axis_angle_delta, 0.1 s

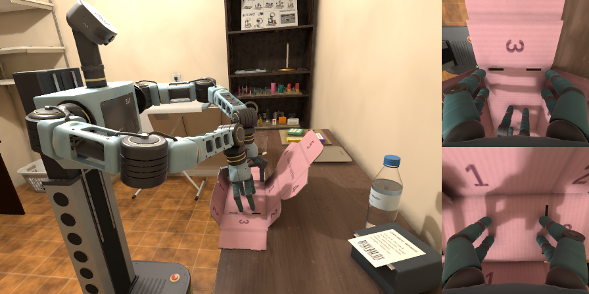R 517 -45 821, 19 0 -98, 1 -100 0, 75, tips 19 -46 131, 19 46 131, -19 46 132, -19 -46 131. L 511 87 832, 1 -5 -100, 100 1 1, 94, tips 19 55 131, 19 -55 131, -19 -55 132, -19 55 131. Base. Camera 566 -741 1270, -16 92 -36, 99 15 -7

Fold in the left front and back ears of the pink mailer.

right position: 0.0 -0.1 -0.9; rotation: 0.42 -0.91 0.06 0.3; gripper: 7.5; thumb: 0.0 0.0 0.0; index: 0.0 0.0 0.0; middle: 0.0 -0.2 0.1; ring: 0.0 0.4 0.1
left position: 0.0 3.4 1.1; rotation: -0.95 -0.30 0.00 4.5; gripper: 6.8; thumb: 0.0 -1.3 0.1; index: 0.0 2.0 0.1; middle: 0.0 2.0 0.1; ring: 0.0 -2.0 0.1
base: 0.0 0.0 0.0
